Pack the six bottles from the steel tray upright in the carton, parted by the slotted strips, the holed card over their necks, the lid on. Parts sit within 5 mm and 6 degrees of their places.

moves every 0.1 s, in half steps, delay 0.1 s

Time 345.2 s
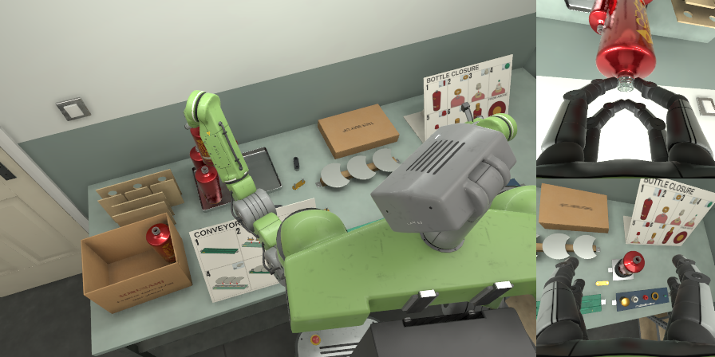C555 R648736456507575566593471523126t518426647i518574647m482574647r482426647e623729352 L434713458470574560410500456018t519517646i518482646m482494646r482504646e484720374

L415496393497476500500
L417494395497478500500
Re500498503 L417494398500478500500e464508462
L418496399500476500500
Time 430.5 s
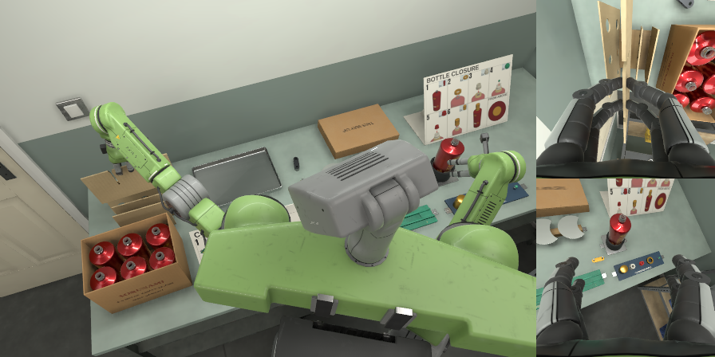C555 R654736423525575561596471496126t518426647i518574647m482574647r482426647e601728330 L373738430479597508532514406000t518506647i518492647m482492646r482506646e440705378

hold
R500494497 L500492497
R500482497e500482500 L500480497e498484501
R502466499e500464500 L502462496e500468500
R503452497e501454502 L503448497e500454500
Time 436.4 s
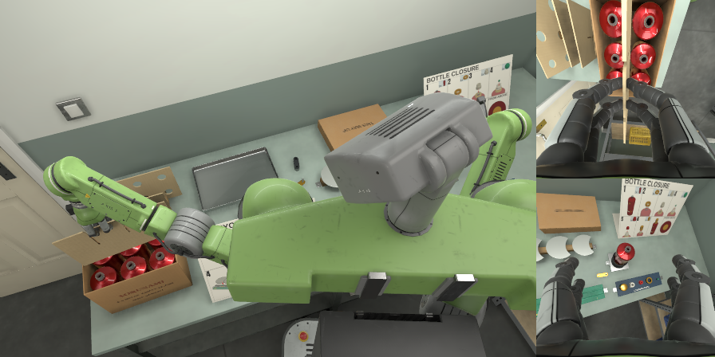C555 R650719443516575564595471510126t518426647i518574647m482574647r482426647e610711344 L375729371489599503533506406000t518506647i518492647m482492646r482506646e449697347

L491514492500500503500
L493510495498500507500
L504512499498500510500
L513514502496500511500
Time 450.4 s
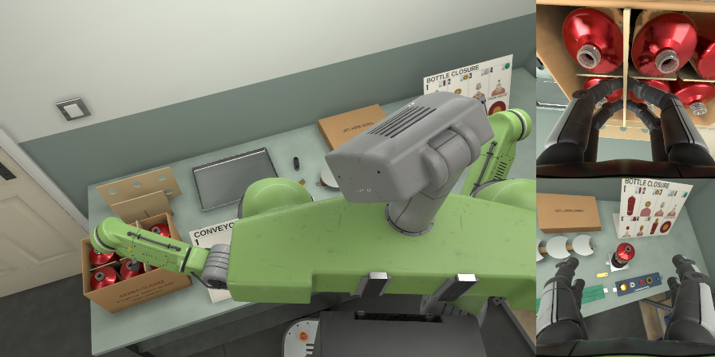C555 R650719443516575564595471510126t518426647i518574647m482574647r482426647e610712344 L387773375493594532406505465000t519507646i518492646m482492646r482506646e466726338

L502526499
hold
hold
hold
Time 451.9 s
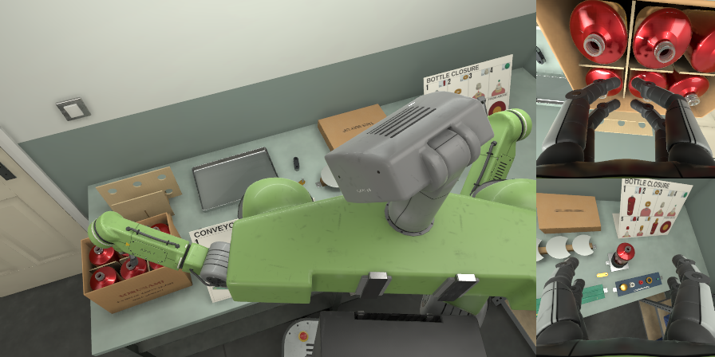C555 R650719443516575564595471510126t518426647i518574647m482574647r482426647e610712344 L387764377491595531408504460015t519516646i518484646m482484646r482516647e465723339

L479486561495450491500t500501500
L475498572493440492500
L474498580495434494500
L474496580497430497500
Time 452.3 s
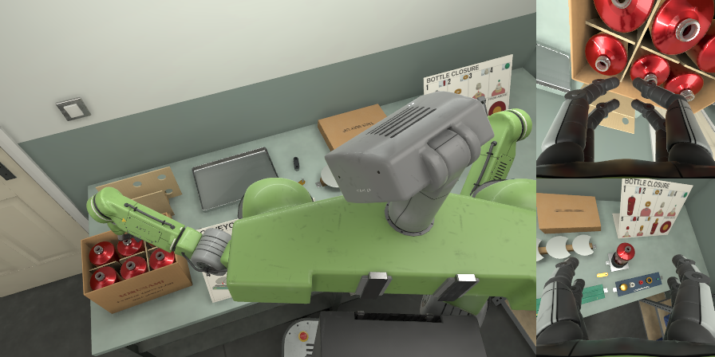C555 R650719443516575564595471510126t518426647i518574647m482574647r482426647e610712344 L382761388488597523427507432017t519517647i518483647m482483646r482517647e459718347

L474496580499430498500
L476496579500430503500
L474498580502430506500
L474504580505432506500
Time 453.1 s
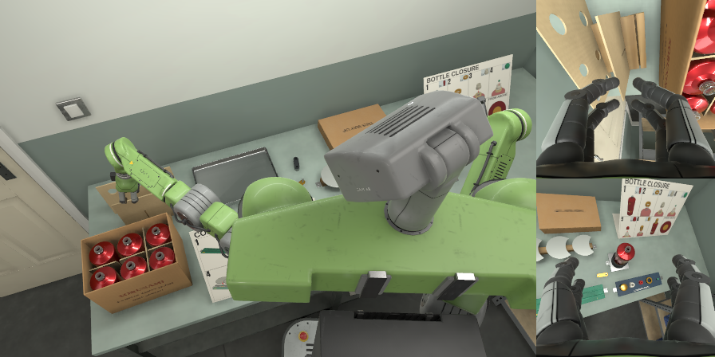C555 R650719443516575564595471510126t518426647i518574647m482574647r482426647e610712344 L370764421473596505515510402017t519517646i518483647m482483646r482517647e449703371

L494542521507478508500
L499524508
hold
hold
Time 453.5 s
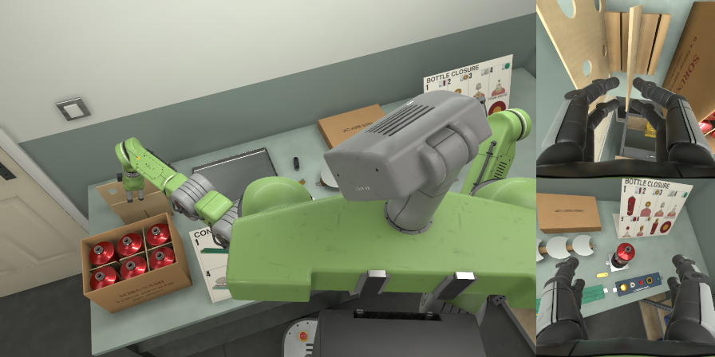C555 R650719443516575564595471510126t518426647i518574647m482574647r482426647e610712343 L368773427468595503531514406017t519517646i518483647m482483646r482517647e447702376

hold
hold
L502518499
L503538497
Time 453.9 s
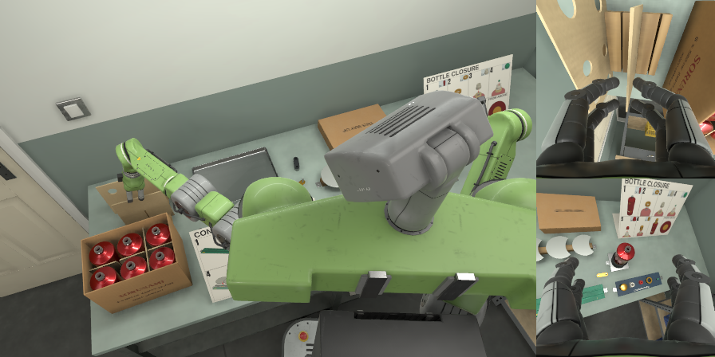C555 R650719443516575564595471510126t518426647i518574647m482574647r482426647e610712344 L368773427468595504531514406017t519517646i518483647m482483646r482517647e447702376

L503544497
L503536497
L500520497
hold
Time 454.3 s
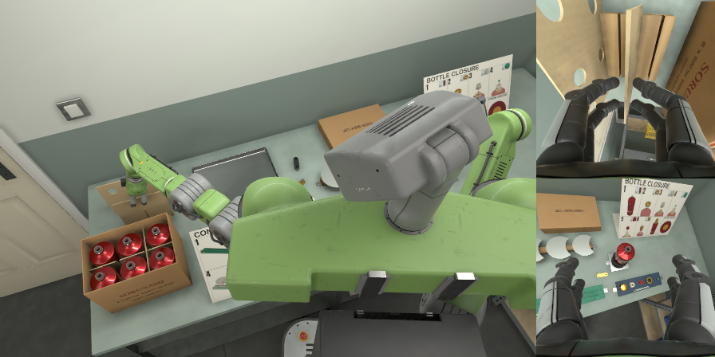C555 R649719443516575564595471510126t518426647i518574647m482574647r482426647e610712344 L368782427468595504531514406017t519517647i518483647m482483646r482517647e446702377

hold
hold
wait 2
L503498497t500495500i500505500m500504500r500494500
hold
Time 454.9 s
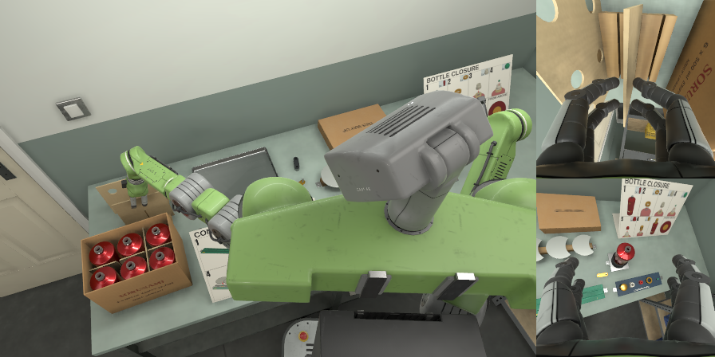C555 R650719443516575564595471510126t518426647i518574647m482574647r482426647e610712344 L368783427468595504531514406017t519517647i518483647m482483646r482517647e446702377

Lt500495500i500505500m500504500r500494500
Lt500495500i500505500m500505500r500494500
Lt500495500i500505500r500494500
Lt500495500i500505500m500505500r500494500
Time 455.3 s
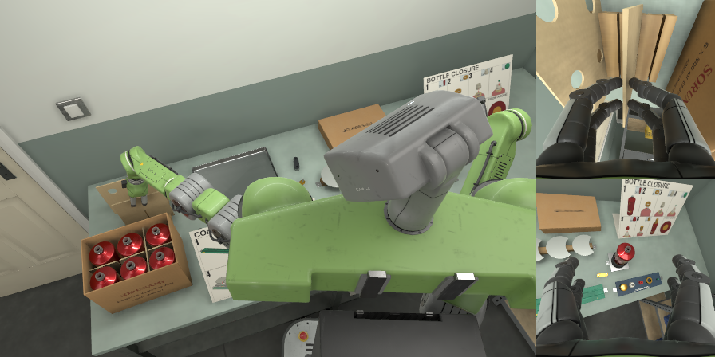C555 R650719443516575564595471510126t518426647i518574647m482574647r482426647e610712344 L368783427468595504531514406005t519511647i518489647m482488646r482510647e446702377

Lt500501500i500505500m500500499
Lt500495497i500508496m500508496r500492496
Lt500489495i500514492m500515493r500485492
Lt500485493i500519489m500520490r500480488
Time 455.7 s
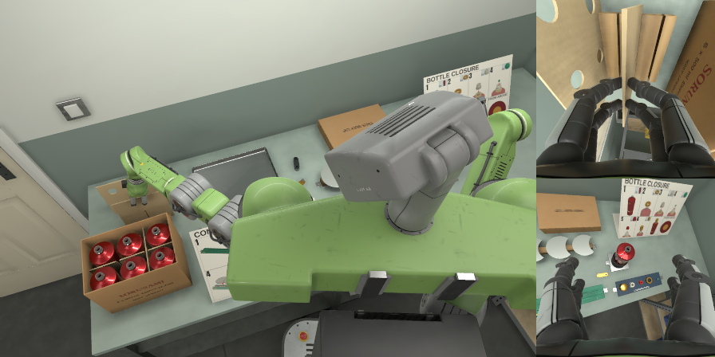C555 R650719443516575564595471510126t518426647i518574647m482574647r482426647e610712344 L368783427468595504531514406000t519509646i518492647m482490646r482506647e446702377

Lt500487494m500519491
Lr500482490
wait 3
L503484497
L503466497500498500500
L503442497
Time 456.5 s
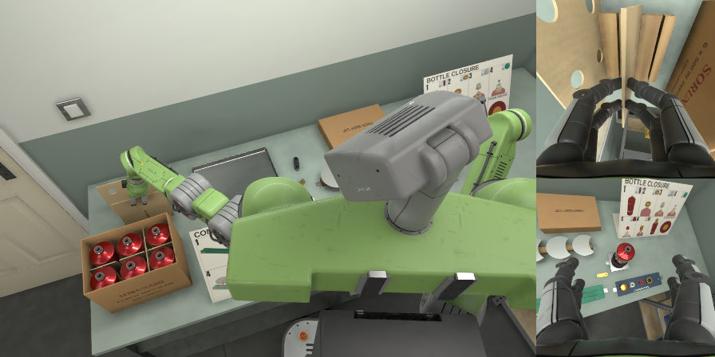C555 R650719443516575564595471510126t518426647i518574647m482574647r482426647e610712344 L368782427468595504531514406000t519507646i518493646m482490646r482505646e446702377

L503420497500500500500
L503398492499504498500
L501384483496510498500
L499374469493520495500e495468485
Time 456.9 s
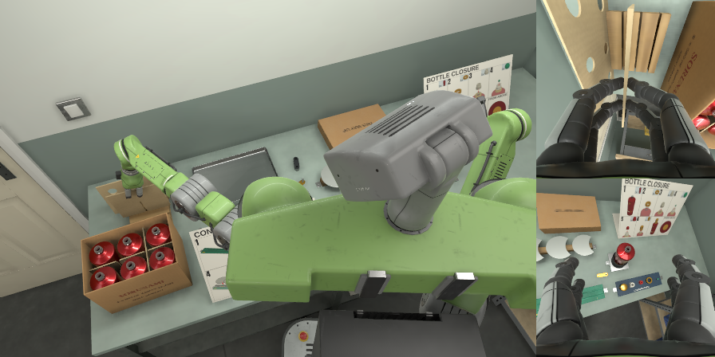C555 R650719443516575564595471510126t518426647i518574647m482574647r482426647e610712344 L369767427468595504531514406000t519507646i518493646m482491646r482506646e448701375

L499374456491530492500
L494374441489540491500
L495382430488548489500
L494396423488554489500
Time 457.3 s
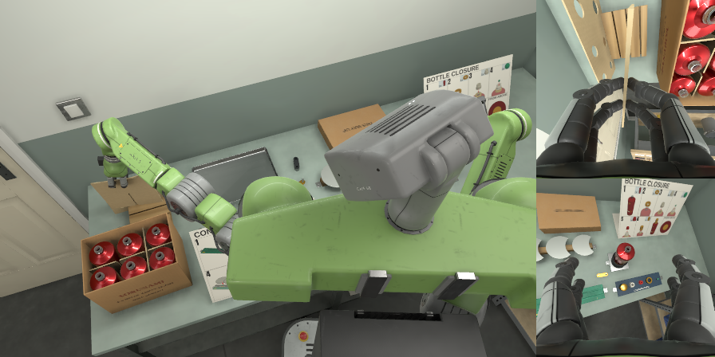C555 R650719443516575564595471510126t518426647i518574647m482574647r482426647e610711343 L368741419472596505511508401000t519507646i518493646m482491646r482506646e447694371

L496416422489556491500
L496444422492556491500
L496466422492556491500
L494484420495558491500
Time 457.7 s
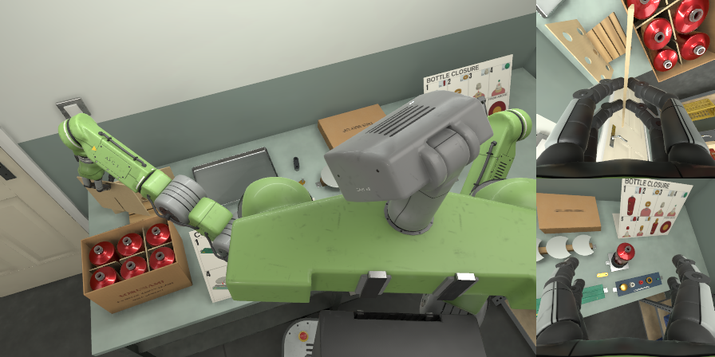C555 R650719443516575564595471510126t518426647i518574647m482574647r482426647e610711344 L367724404480598508473502404000t519507646i518493646m482491646r482506646e443686363

L494494420498558494500
L494498420499558496500
L496498422500556497500
L497496423503556497500
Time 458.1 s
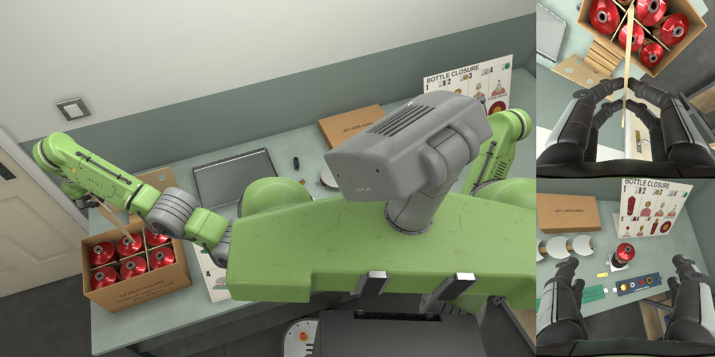C555 R649719443516575564595471510126t518426647i518574647m482574647r482426647e610711344 L365722388488599512436502423000t519507646i518493646m482491646r482506646e441686354

L497498426504554499500
L497500436504546499500
L498504446504538502500
L498516462504526502500
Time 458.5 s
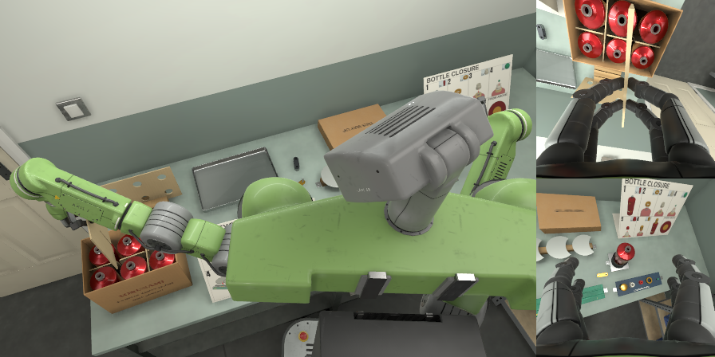C555 R650719443516575564595471510126t518426647i518574647m482574647r482426647e610711344 L364722374495598518412504452000t519507646i518493646m482491646r482506646e438687346

L502526475501516502500
L502520487500508500500
hold
hold
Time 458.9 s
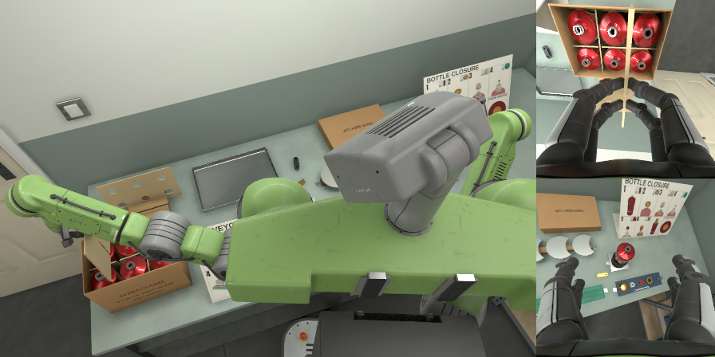C555 R650719443516575564595471510126t518426647i518574647m482574647r482426647e610711344 L364727368497598520406504465000t519507646i518493646m482491646r482506646e438690342

hold
hold
hold
L500514497500498500500
Re500498500 L497528500500494500500t500487493m500517492e497526503
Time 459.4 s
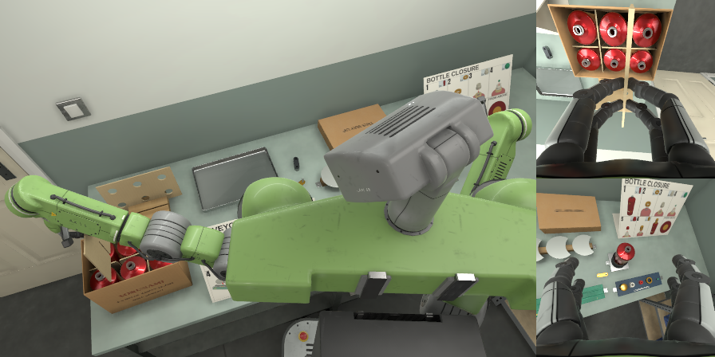C555 R650719443516575564595471510126t518426647i518574647m482574647r482426647e610711344 L364727369497598520406504465000t519507646i518493646m482491646r482506646e438690342

L497530505
L496520511503498500500
L499512508505500503500
L501510502508500503500
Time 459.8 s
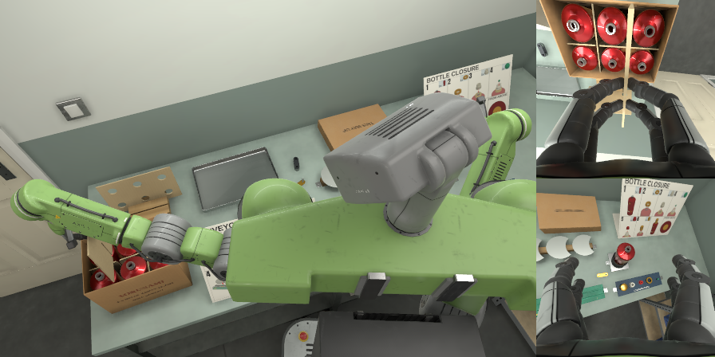C555 R649719443516575564595471510126t518426647i518574647m482574647r482426647e610711344 L362733370496598521407505463000t519507646i518493646m482491646r482506646e437694343

L505510490511500504500
L508512482514500504500
L509512479514500507500
L508514482514500507500
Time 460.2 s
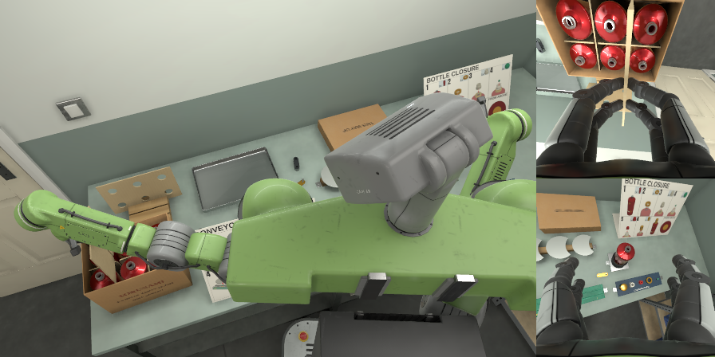C555 R650719443516575564595471510126t518426647i518574647m482574647r482426647e610711344 L363735368494596528407505463000t519507646i518493646m482491646r482506646e439698340

L507520486
L505526493
L503530497
L502536499
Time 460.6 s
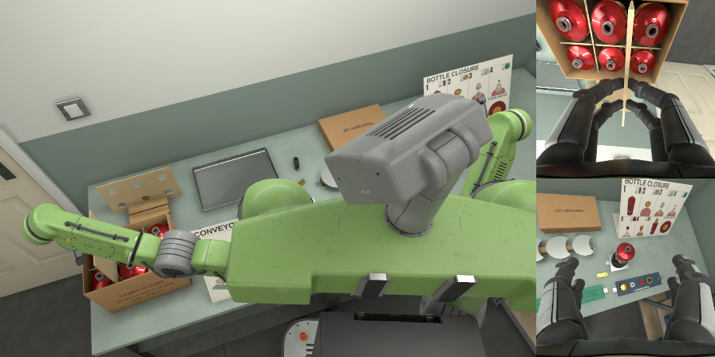C555 R650719443516575564595471510126t518426647i518574647m482574647r482426647e610711344 L364740367492594532407504463000t519507646i518493646m482491646r482506646e442704337

L502542499500500500500
L502550499
L503562497500500500500
L503566497
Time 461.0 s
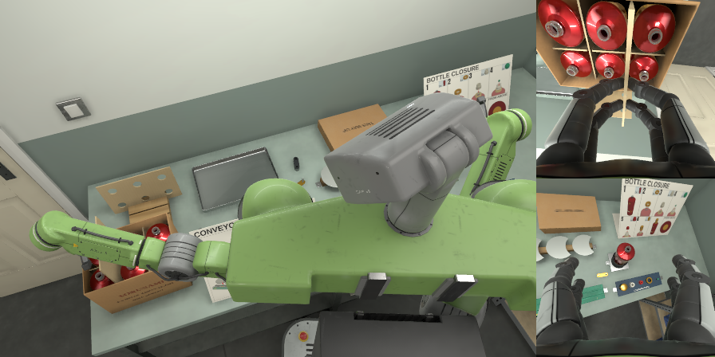C555 R650719443516575564595471510126t518426647i518574647m482574647r482426647e610711344 L364750367492595532407505463000t519507646i518493646m482491646r482506646e443708337

L502560499
L502550499
L502544499
L503542497
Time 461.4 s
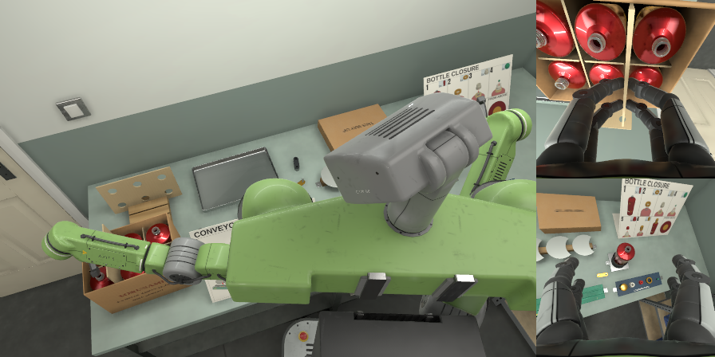C555 R650719443516575564595471510126t518426647i518574647m482574647r482426647e610711344 L364762367493595532407505463000t519507646i518493646m482491646r482506646e444714337

L502548499
L502554499
L502552499
L502544499
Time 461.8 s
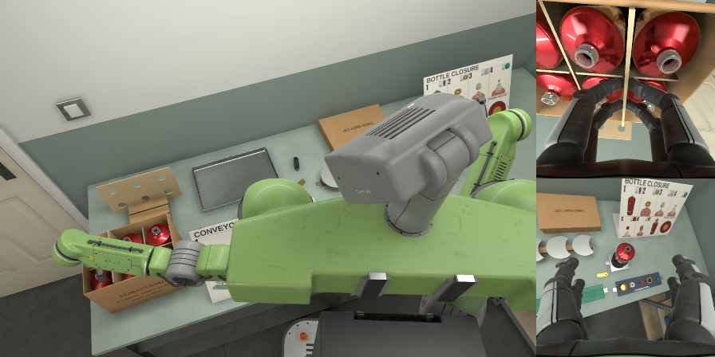C555 R650719443516575564595471510126t518426647i518574647m482574647r482426647e610711344 L364773367493595532407505463000t519507646i518493646m482491646r482506646e445717337

L502526499r500481489
hold
hold
Lt500491496i500514494m500513495r500485493
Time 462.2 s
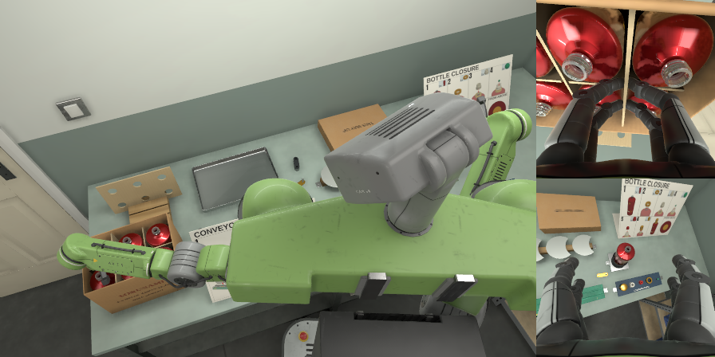C555 R650719443516575564595471510126t518426647i518574647m482574647r482426647e610711344 L364778367492595532407505463000t519507646i518493646m482491646r482506646e445719337

Lt500497499i500505499m500505499r500495498
Lt500501500i500499500m500499500r500501500
Lt500501500
L503486497t500502499i500499499m500498499r500501499
L503470497500500500500t500502499i500498499m500498499r500502499
L502444499t500503500i500496500m500496500r500504500
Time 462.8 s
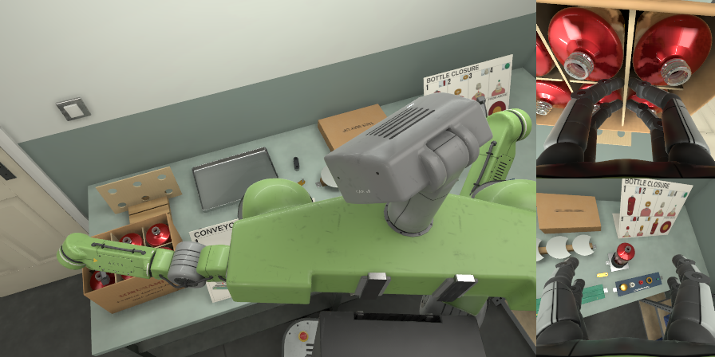C555 R649719443516575564595471510126t518426647i518574647m482574647r482426647e610711344 L364776367492594532407505463003t519510646i518491646m482489646r482508647e446719337

L502420499i500497500m500497500r500503500
L503398497t500502501i500497501m500499501r500505501
L503384497t500502501r500504500
L503376497
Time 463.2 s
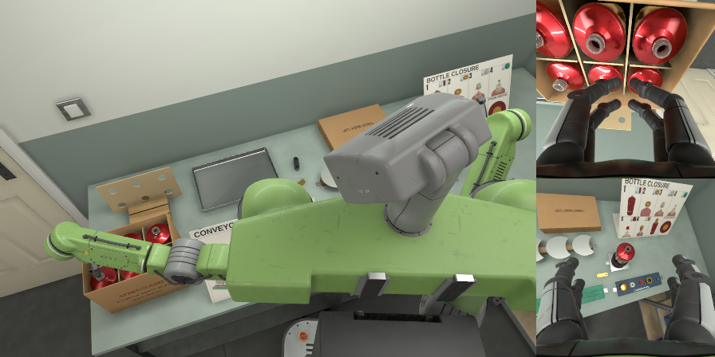C555 R650719443516575564595471510126t518426647i518574647m482574647r482426647e610711344 L364759367491594532407504463010t519513646i518487646m482486646r482512647e445715337

L502378499i500499500
L502392496t500501500
L500406497m500499500
L502432499
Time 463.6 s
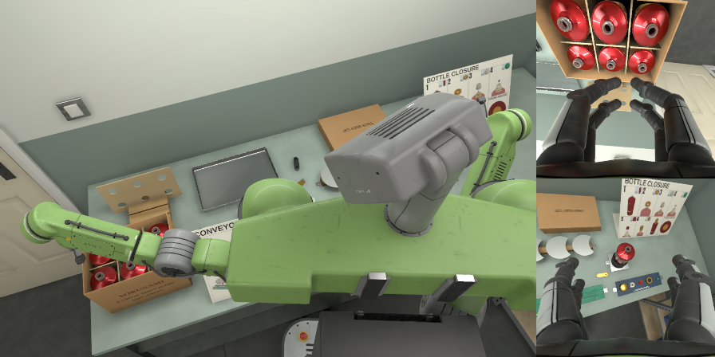C555 R650719443516575564595471510126t518426647i518574647m482574647r482426647e610711344 L364736367491594532407504463012t519514647i518486646m482486646r482515647e442703338

L503454497
L503478497
hold
hold
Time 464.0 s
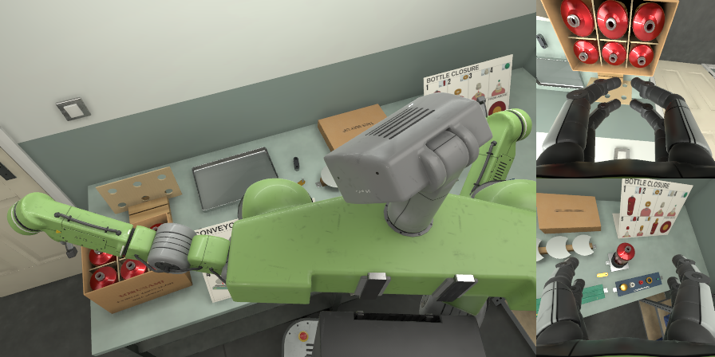C555 R650719443516575564595471510126t518426647i518574647m482574647r482426647e610711344 L364728367492595532407504463012t519514647i518486646m482485646r482515647e441696338

hold
R503506497e499500498 L503504497e497512500
R503518497e500520500 L503516497e497524500
R502530496e501536502 L503530497e498534501
R500542497e501548502 L503542497e498544501
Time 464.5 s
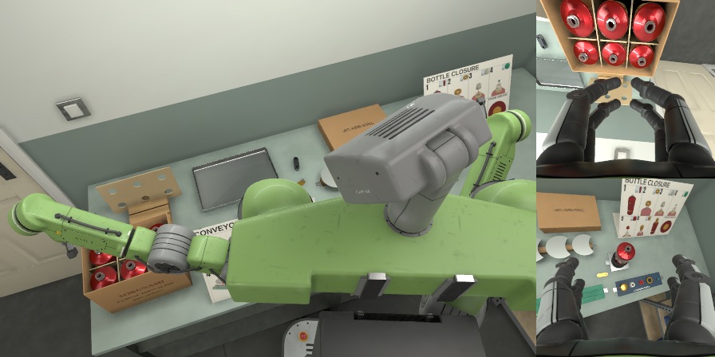C555 R650721443516575564595471510126t518426647i518574647m482574647r482426647e610713343 L364729367492595532407504463012t519514647i518486646m482485646r482515647e440698338

R502550499e500550500 L502548499e498550501
R503562497e497556497 L502558499e500558500
R503560497e499554496 L503560497e500558500
R503552497e499550498 L503552497e500552500
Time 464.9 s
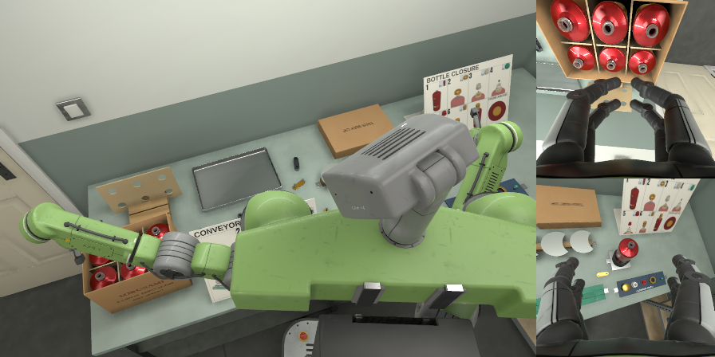C555 R649730443516575564595471510126t518426647i518574647m482574647r482426647e610723343 L364738367492595532407505463012t519514647i518486646m482485646r482515647e440708338

R503544497e500546500 L503542497e500546500
R503542497e500544500 L503538497e498542501
R502542499e500544500 L503540497e498542501
R502544499e500544500 L502542499e498544501
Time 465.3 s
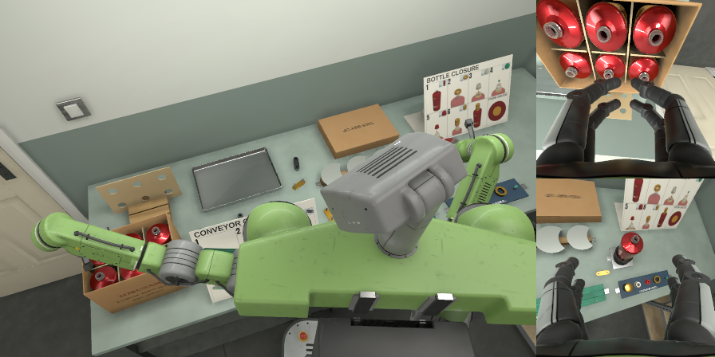C555 R650742443516575564595471510126t518426647i518574647m482574647r482426647e610733343 L364751367492595532407505463012t519514647i518486646m482485646r482515647e441719338

R502546499e500544500 L502544499e498544501
R503544497e500544500 L502542499e500544500
R503542497e500544500 L503540497e500542500
R503540497e500542500 L503538497e498542501
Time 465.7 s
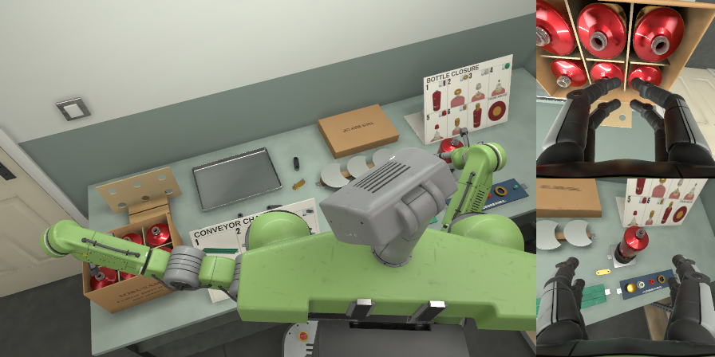C555 R650751443516575564595471510126t518426647i518574647m482574647r482426647e610742343 L364760367492595532407505463012t519514647i518486646m482485646r482515647e441728338

R502536499e501540502 L503534497e497538500
R502528499e501534504 L502526499e497532500
R502514499e501520502 L502512499e497518500
Re501508502
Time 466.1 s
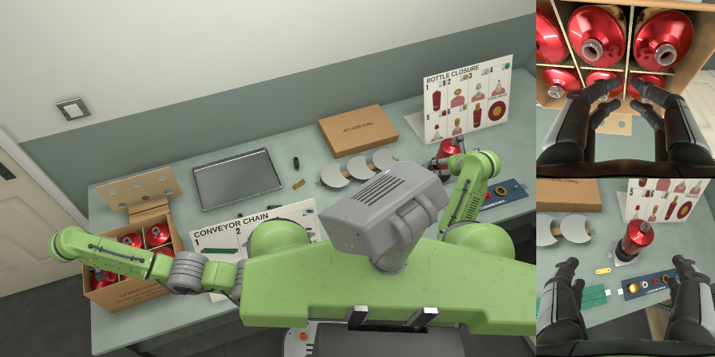C555 R650759443516575564595471510126t518426647i518574647m482574647r482426647e610751344 L364768367492595532407505463012t519514647i518486646m482485646r482515647e440736338

hold
hold
L502496499t500501500i500499500
L502482509499494498500t500504500i500496500m500497500r500503500
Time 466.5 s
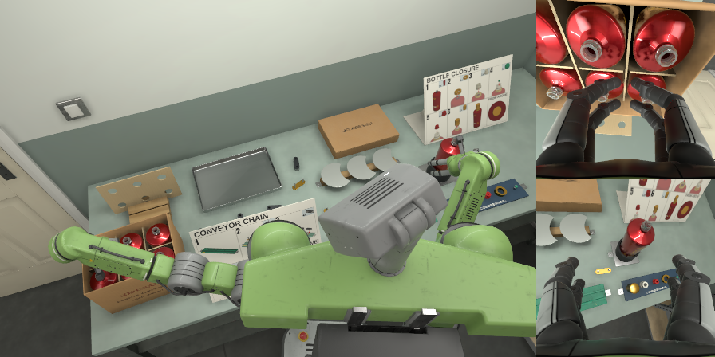C555 R650759443516575564595471510126t518426647i518574647m482574647r482426647e610752344 L364768367492595532407505463012t519514647i518486646m482485646r482515647e440737338

L503466524500486497500
L501464547499474496500t500502500m500497500r500503500
L500472567499464493500
L499484591501452492500
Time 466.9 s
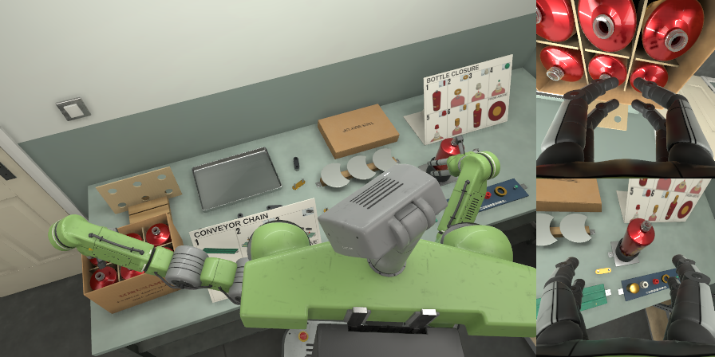C555 R650759443516575564595471510126t518426647i518574647m482574647r482426647e610752344 L364762374491595530413507451020t519518647i518482646m482482646r482518647e440733341

L498492608503442492500
L499498618505438493500
L500498622506436492500
R502500496 L500498622508434493500
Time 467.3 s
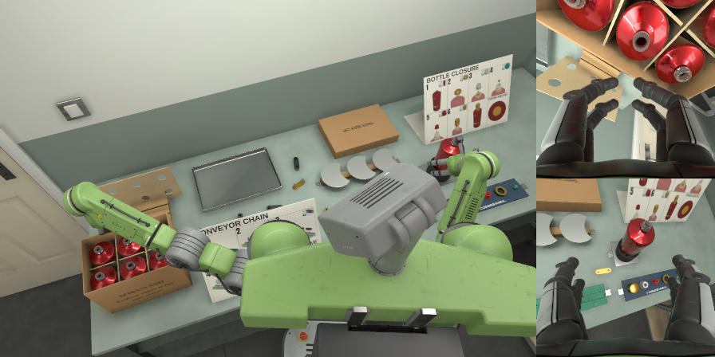C555 R650760443516575564595471510126t518426647i518574647m482574647r482426647e610752344 L363761397485595526440513421020t519518647i518482646m482482646r482518647e440729352

L500496622512434495500
L499498620515434495500
L499498620516434497500
L499498615519438497500
